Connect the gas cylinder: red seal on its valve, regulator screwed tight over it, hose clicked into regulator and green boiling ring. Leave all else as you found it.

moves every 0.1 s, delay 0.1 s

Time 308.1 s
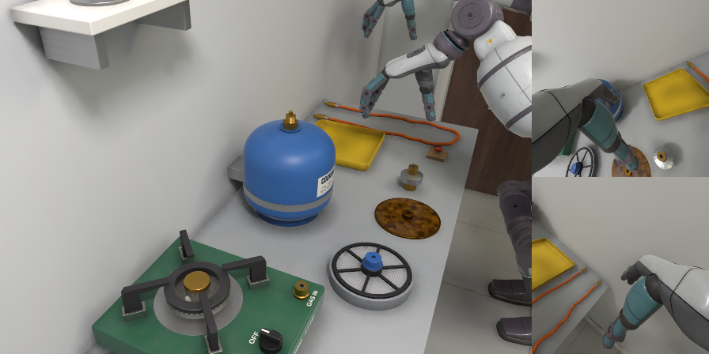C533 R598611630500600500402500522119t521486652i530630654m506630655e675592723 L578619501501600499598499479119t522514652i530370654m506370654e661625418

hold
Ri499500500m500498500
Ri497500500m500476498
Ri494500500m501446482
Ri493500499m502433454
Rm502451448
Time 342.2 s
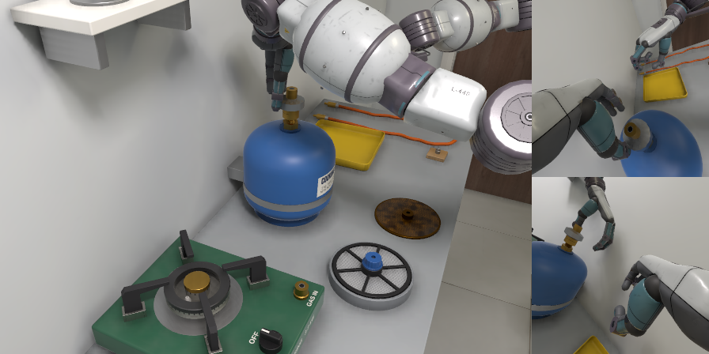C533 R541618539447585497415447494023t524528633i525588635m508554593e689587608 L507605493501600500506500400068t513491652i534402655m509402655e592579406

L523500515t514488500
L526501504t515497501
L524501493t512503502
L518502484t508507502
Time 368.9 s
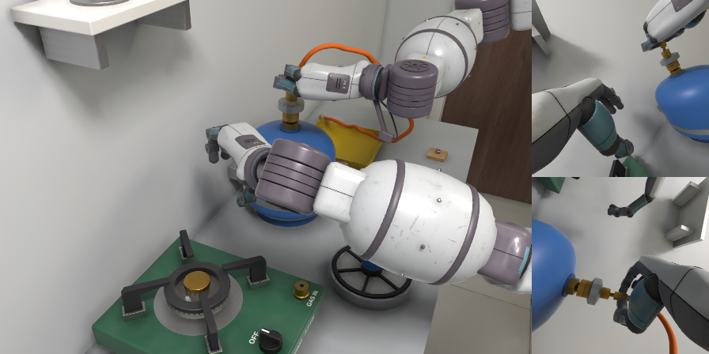C533 R515591485460520589409480464001t524544632i528574635m508556578e627574539 L486618429472585544546552428075t522490653i534394655m509395655e617607362

R495502505488500484500
R494503505488500484500
R496503504492500489500
hold
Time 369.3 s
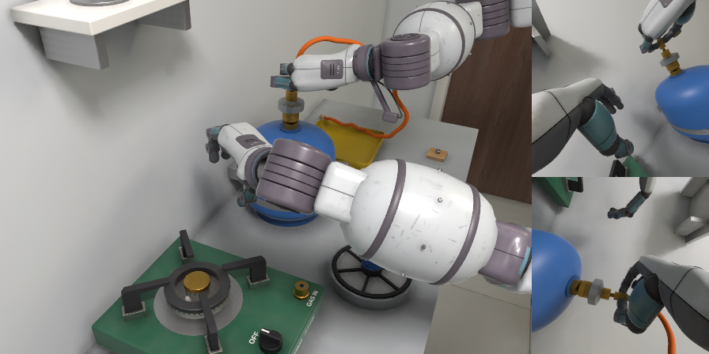C533 R514592486465539585407490466001t523544632i528574635m508556578e627573540 L486618429472585544546553428075t522490653i534394655m509395655e617607362

hold
hold
hold
Rt504521489
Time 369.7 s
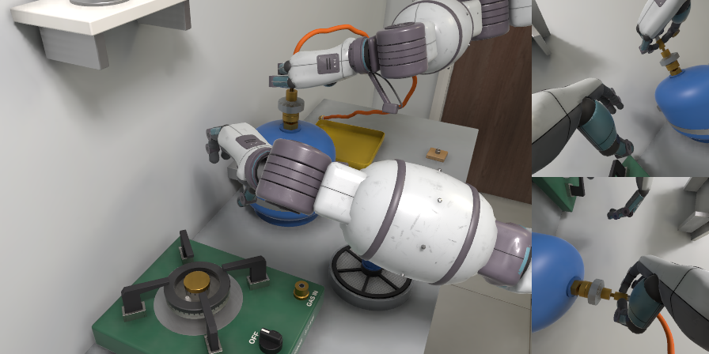C533 R513592487466543584406492466001t523544632i528574635m508556578e627573540 L486618429472585544546552428075t522490653i534394655m509395655e617607362

R500504501499500499500
R499507501497500498500
R499510501495500499500
R499511501496499502500
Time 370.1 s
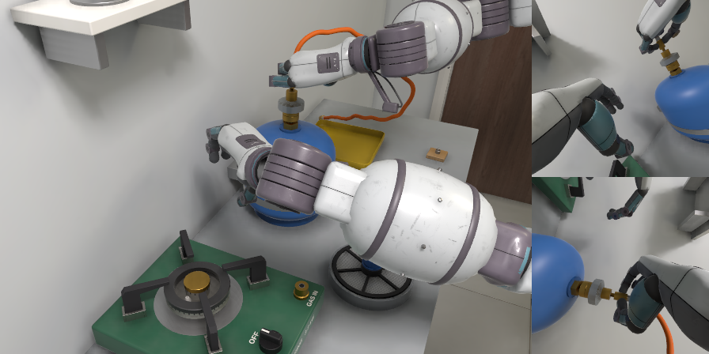C533 R513593487466545583406492466001t524544632i528574635m508556578e627574540 L486618429472585544546553428075t522490653i534394655m509395655e617607362

R500511501497499504500
R499513501498500505500
R499514501499500504500
R498515501499500503500e503506504
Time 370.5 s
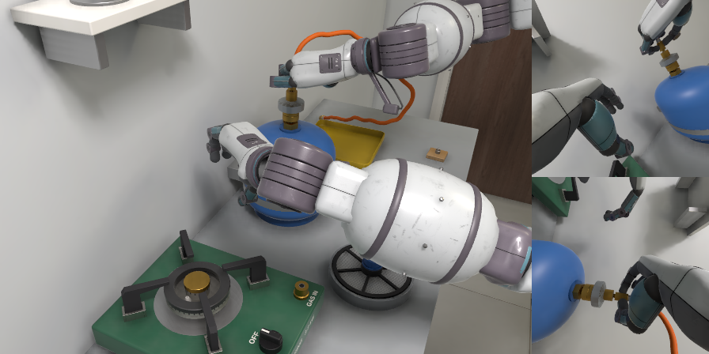C533 R513594487463547580407485466001t521544632i528574635m508556578e629576542 L487617429472585544546553428075t522490653i534394655m509395655e617607362

R498516502500500503500e503505503
R498516502500500503500
R498513502500500502500
hold
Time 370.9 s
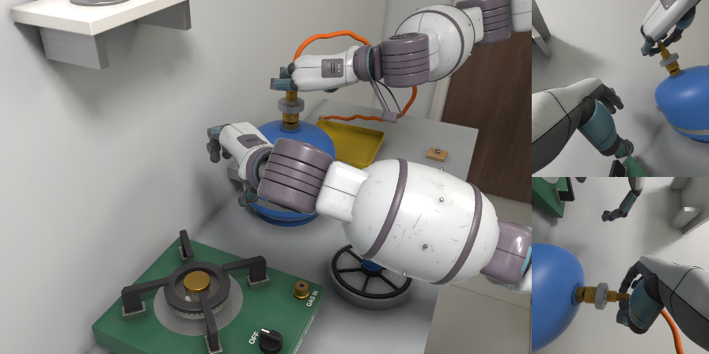C533 R513596487460546579408479466000t519544632i529574635m508556578e630578543 L487617429472585544546553428075t522490653i534394655m509395655e617607362

hold
hold
R499504501503500494500
R500497500505500490500
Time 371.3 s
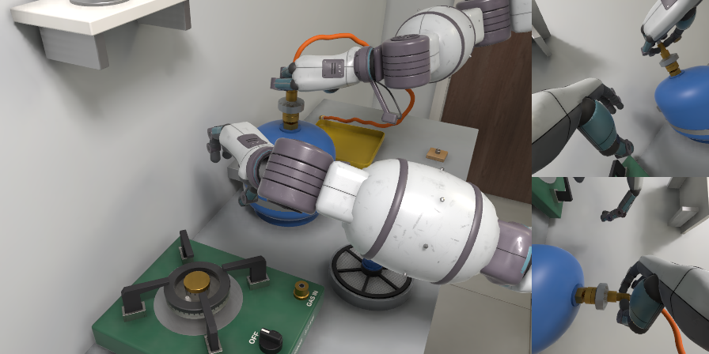C533 R513596487460547579409478466000t518545632i529574635m508556578e630578543 L487618429472585544546553428075t522490653i534394655m509395655e617607362

R500496499504500491500
hold
R501497500
hold
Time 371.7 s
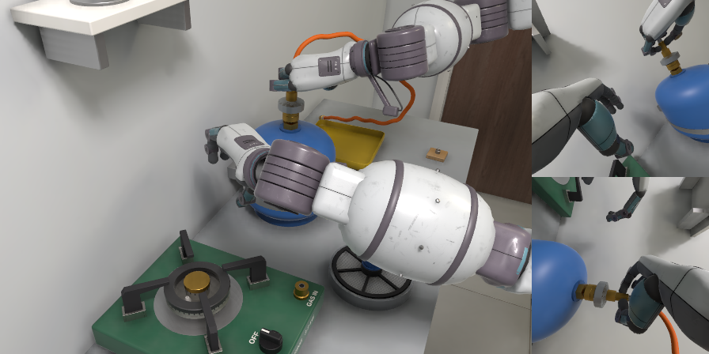C533 R513595487464547580407488466001t521544632i529574635m508556578e628576542 L486618429472585544546552428075t522490653i534394655m509395655e617607362

hold
hold
R501499500500500501500t502511495i500489495
R501500500t499500500i500499500
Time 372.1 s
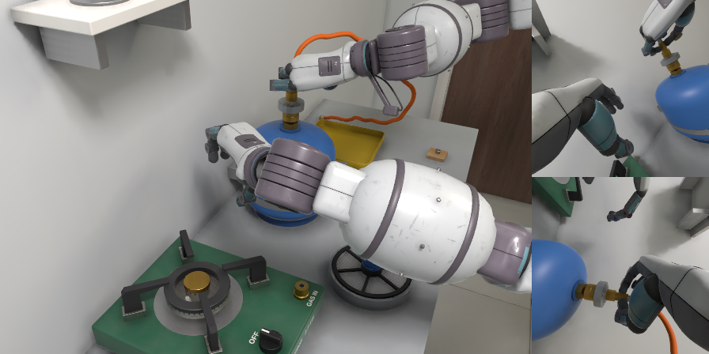C533 R513595487464547581407488466001t522544632i529574635m508556578e628575542 L486618429472585544546553428075t522490653i534394655m509395655e617607362

R501500499t500499500i500501500
R501501498
R504502492t500500499i500501499
R507502485t500500499
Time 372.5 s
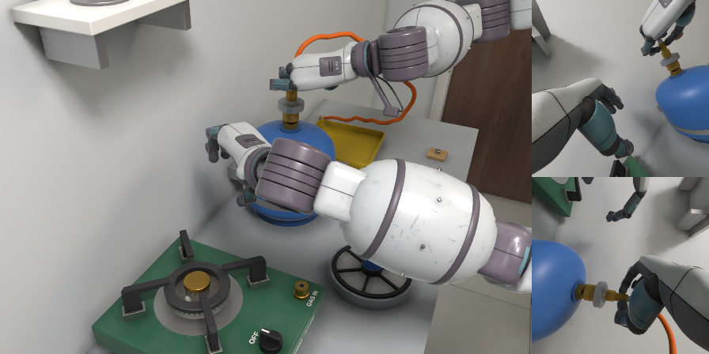C533 R514595487464546581407487465004t521542633i529576636m508556578e628576542 L486618429472585544546553428075t522490653i534394655m509395655e617607362

R512501473t500495500i500504500m500500501
R515499465t501491501i498508500m500499506e494499479
R517497460t502489501i498510500m500500507e491492476
R516494462i497507500m500500507e489480479
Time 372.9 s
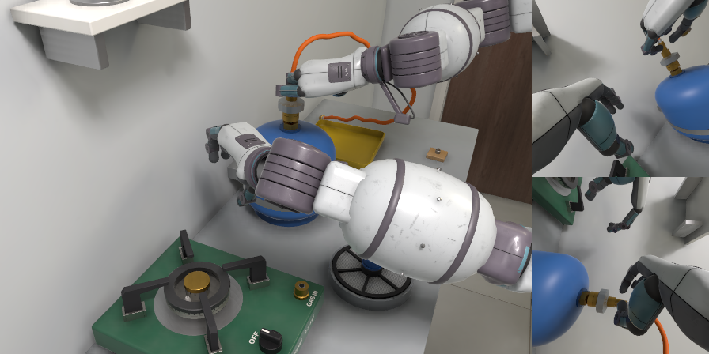C533 R519595475464547581407487465012t522536633i528582635m508555582e626575534 L486618429472585544546552428075t522490653i534394655m509395655e617607362

R514495469m500500507e489475483
R509496480t501498500m500499506e491475489
R505499491500501499500m500499505e495485494
Rm500499503
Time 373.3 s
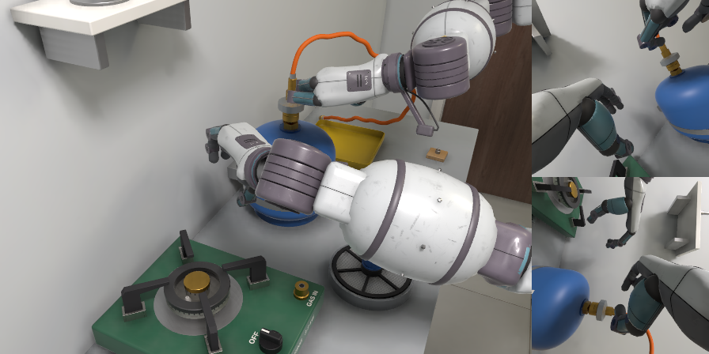C533 R523593465463546581407487465020t524530633i525587635m508555590e623568530 L486618429472585544546553428075t522490653i534394655m509395655e617607362

hold
R499500500m500500501
hold
hold
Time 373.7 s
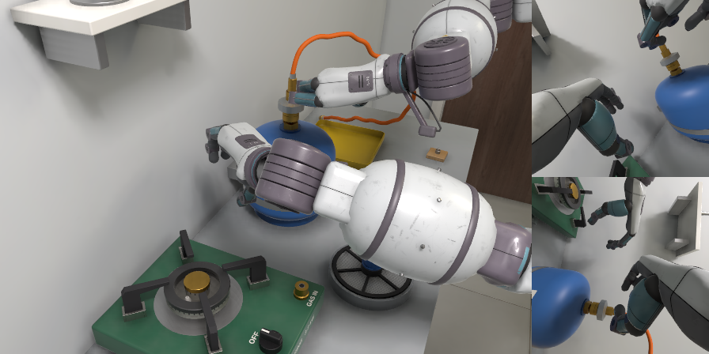C533 R524593464465546581407488466020t524530633i525587635m508554593e623566529 L486618429472585544546552428075t522490653i534394655m509395655e617607362

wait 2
Rt500497505i499505507m500500505
Rt500486515i500518517m499507527
Rt500473519i501533518m497535552
Rt499466514i504532511m497565553
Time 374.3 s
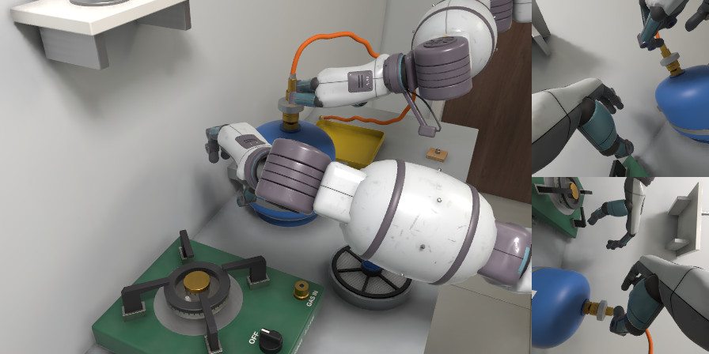C533 R524593464465547581407488466036t524521644i524600649m509556611e623566529 L486618429472585544546552428075t522490653i534394655m509395655e617607362

Rt499470504i505523501m498560532
Rt498483499m501543509
Rt498493498i502504499m501520500
hold
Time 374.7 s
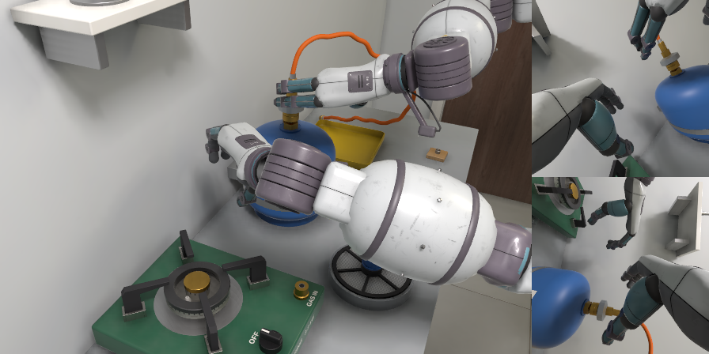C533 R524593464465547581407488466119t522487652i529629654m505624655e623566529 L486618429472585544546552428075t522490653i534394655m509395655e617607362

hold
R503483507489499496500t500503501i500493501m500495500
R505467514478499492500t500507501i500490501m500491500
R507454520471500489500t500510501i500488501m500488500e507494534
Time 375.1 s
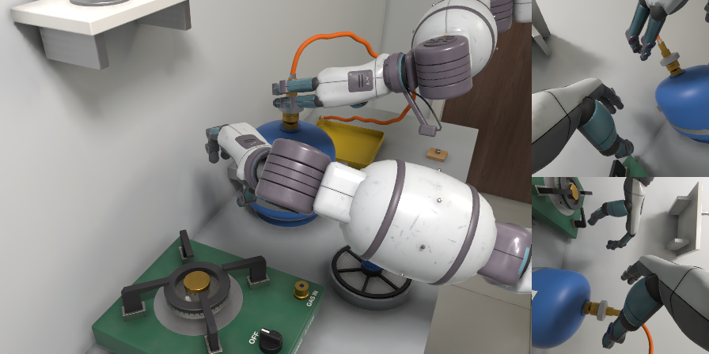C533 R524592464465550579407488466119t522487652i530628654m506629654e623567531 L486618429472585544546553428075t522490653i534394655m509395655e617607362

R508457520470500488500t500511500i500490500m500489500e507496530
R506457520471500489500t500511500i500490500m500489500e507497527
R505460520471500489500t500511500i500489500m500489500e507500523
R505460519471500489500t500511500i500489500m500489500
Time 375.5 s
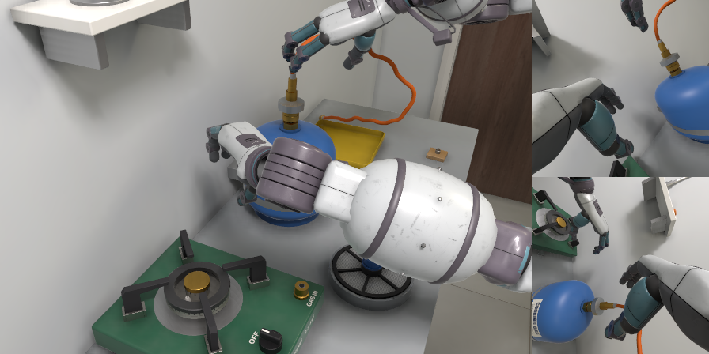C533 R528574471476585548405490470089t522502653i530611655m506613654e627565545 L486618429472585544546553428075t522490653i534394655m509395655e617607362

R506460520471500489500t500511500i500489500m500489500
R506463524472500489500t500511500i500489500m500489500
R506468529472500489500t500511500i500489500m500489500
R506478538474500490500t500510500i500489500m500489500e512509525
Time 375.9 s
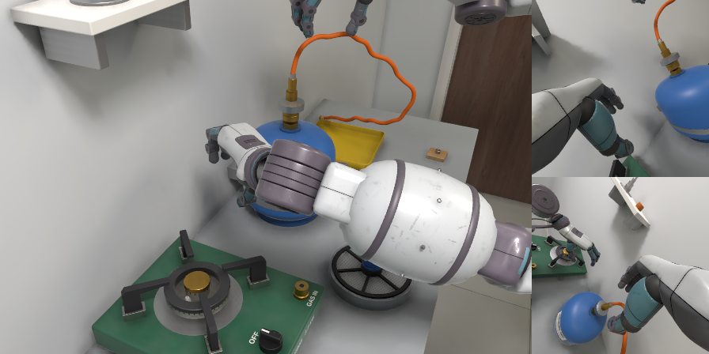C533 R531559478490599511404493473062t522515653i529597655m506599654e629567552 L486618429472585544546553428075t522490653i534394655m509395655e617607362

R506490550476500491500t500509500i500495500m500489500e518511535
R507502562478500491500t500509500i500495500m500495500e523518539
R507511569479500492500t500498500i500499500m499500500e527524536
R507521569482500493500t500507499i500491499m500497500e528528532
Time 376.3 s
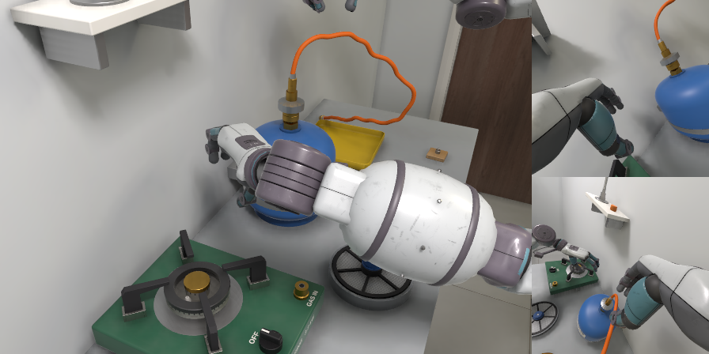C533 R534556497503597478403497474041t522526653i529589655m506588654e638573566 L486618429472585544546553428075t522490653i534394655m509395655e617607362

R508527564486500495500t499500500i500498500m500499500
R508538556491500496500t500504500m500498500
R508544549495500497500t501509499i500496499m500497499
R509549545497499498500t500501500i500501500m500499500
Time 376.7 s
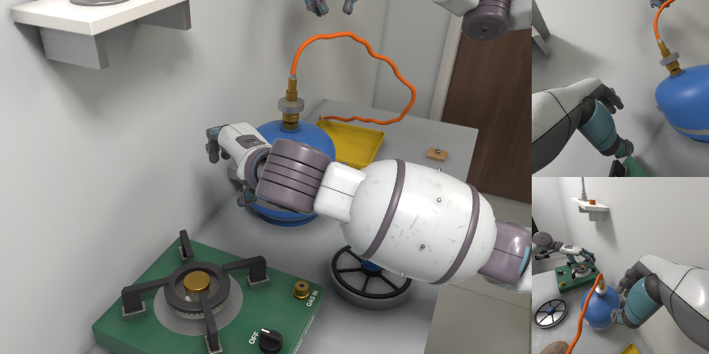C533 R537565519508592461403498475038t521528653i529585655m506587654e647582574 L486618429472585544546552428075t522490653i534394655m509395655e617607362

R509551544498500499500t500500501
R509552544498500499500t499497501m500501501
R509551544
R509551544499500499500
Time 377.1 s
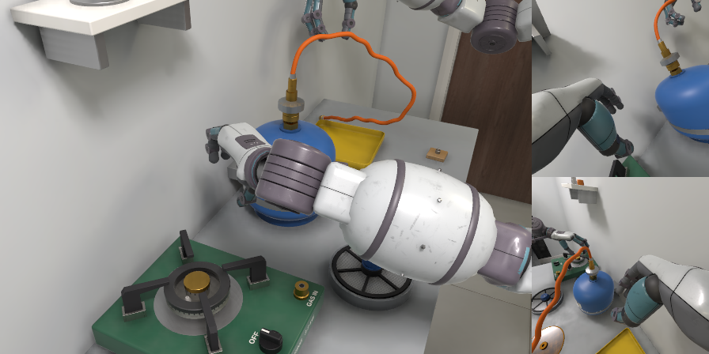C533 R541588539510590457403499474035t521530654i529586654m506586655e660595582 L486618429472585544546553428075t522490653i534394655m509395655e617607362

R509552543498500499500
R509552543498500499500
R509552544498500499500
R509551544
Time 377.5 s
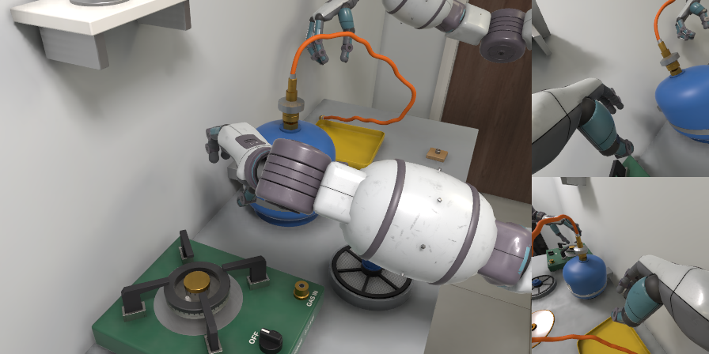C533 R545608557511589455403499474035t521530654i529586654m506586655e670602586 L486618429472585544546552428075t522490653i534394655m509395655e617607362

R509551543499500499500
R509550537499500499500
R508547529
R507542515
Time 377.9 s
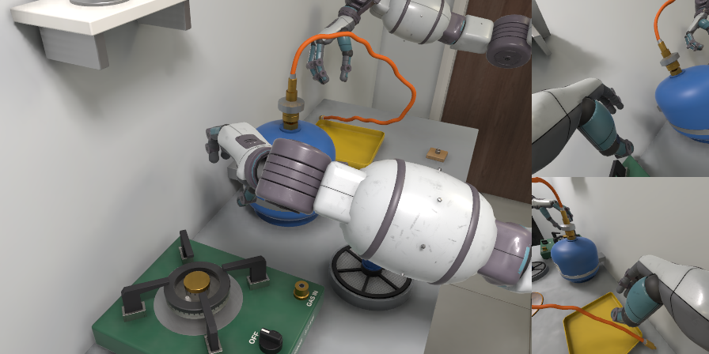C533 R548629573512587453403500474035t521530654i529586654m506586655e675606587 L486618429472585544546552428075t522490653i534394655m509395655e617607362

R505535504500500500500
R504525496
R502516495
R501507496
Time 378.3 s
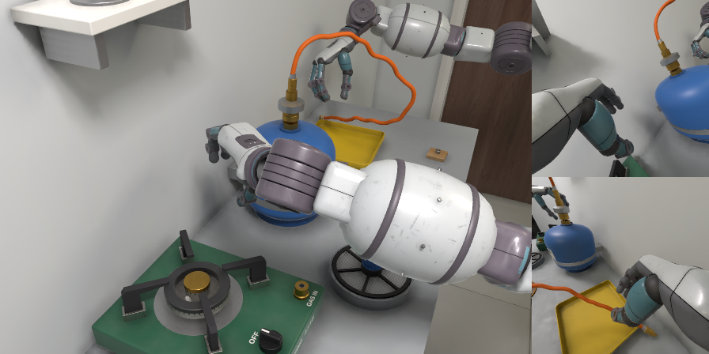C533 R550641575513587452403500474035t521530654i529586654m506586655e677610585 L486618429472585544546552428075t522490653i534394655m509395655e617607362

hold
hold
hold
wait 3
R502511494
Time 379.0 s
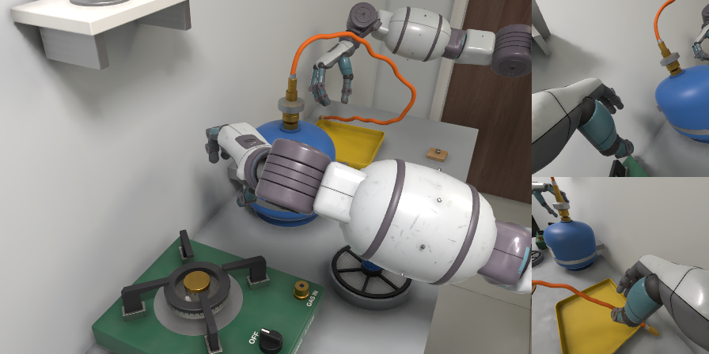C533 R550643574512587453403500474035t521530654i529586654m506586655e677611585 L486618429472585544546552428075t522490653i534394655m509395655e617607362

R503521488e507509497
R504528485
R503521488
R503517491
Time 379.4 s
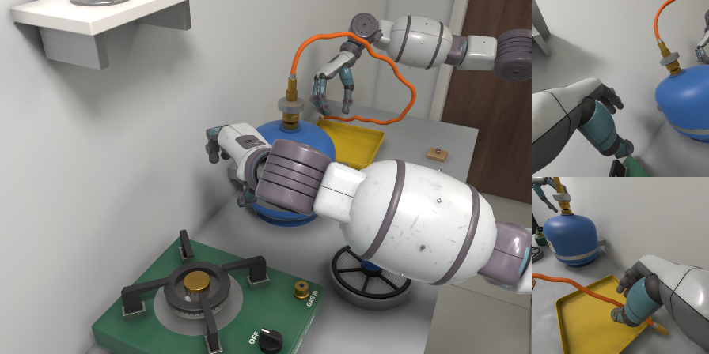C533 R552651569513587453403500474035t521530654i529586654m506586655e680614583 L486618429472585544546553428075t522490653i534394655m509395655e617607362

R502512494
hold
hold
R500500499
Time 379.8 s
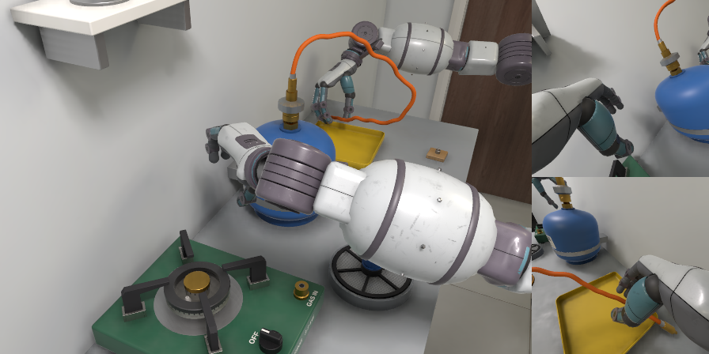C533 R552654567512587453403500474035t521530654i529586654m506586655e680616582 L486618429472585544546552428075t522490653i534394655m509395655e617607362

hold
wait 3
R501500501t500505500i500497500m500496500
Rt500507500i500495500m500494500
hold
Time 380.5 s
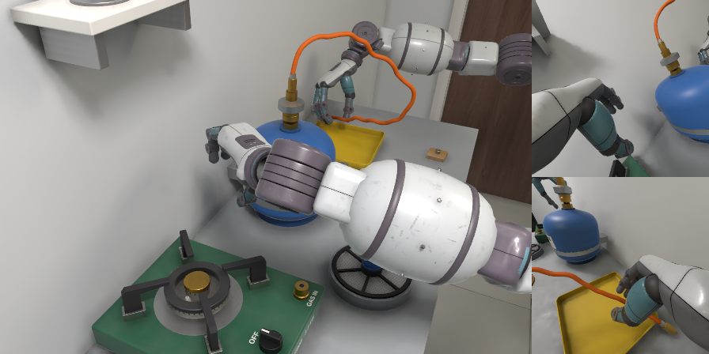C533 R552654567512587453403500474032t521532654i529584655m506584655e681616582 L486618429472585544546552428075t522490653i534394655m509395655e617607362

Rt500506500i500495500m500494500
Rt500505500i500495500m500494500
Rt500505500i500495500m500494500
Rt500505500i500495500m500494500
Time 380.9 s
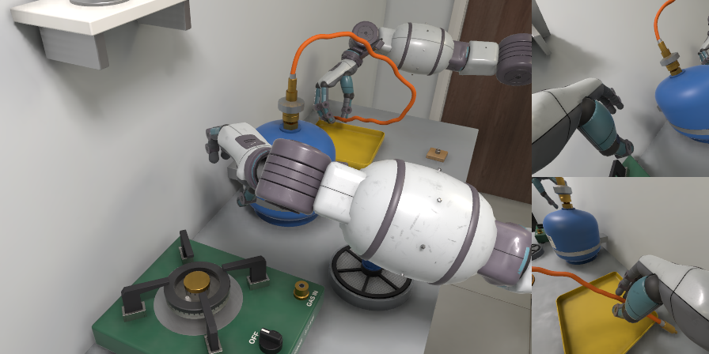C533 R552654567512587453403500474017t521540654i529578655m506576655e681616582 L486618429472585544546552428075t522490653i534394655m509395655e617607362

Rt500505500i500495500m500494500
Rt500506500i500495500m500494500
Rt500506500i500495500m500494500
Rt500507499i500495500m500493499
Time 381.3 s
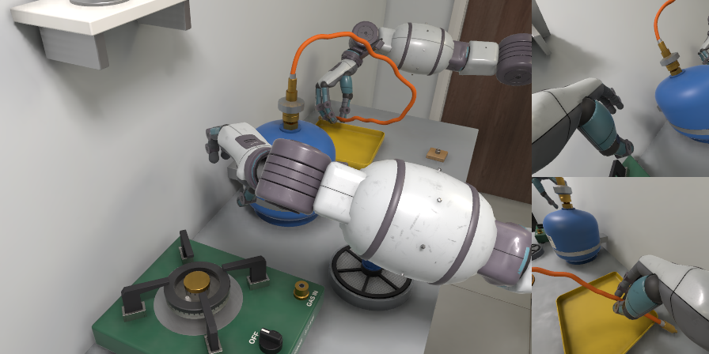C533 R552654567512587453403500474008t521544654i529573655m506571656e681616582 L486618429472585544546552428075t522490653i534394655m509395655e617607362

Rt500503499i500493500m500495499
Ri500492499m500497498
Rt500510497i500495498m500495497
Rt501518495i500492497m501493497
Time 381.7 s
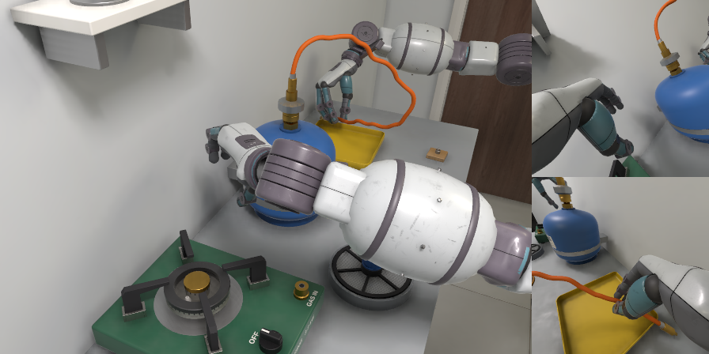C533 R552654567512587453403500474007t521541655i530569656m505569656e681616582 L486618429472585544546552428075t522490653i534394655m509395655e617607362

Rt502524493i500489495m501491496
Rt502525492i500487495m501490496
hold
hold
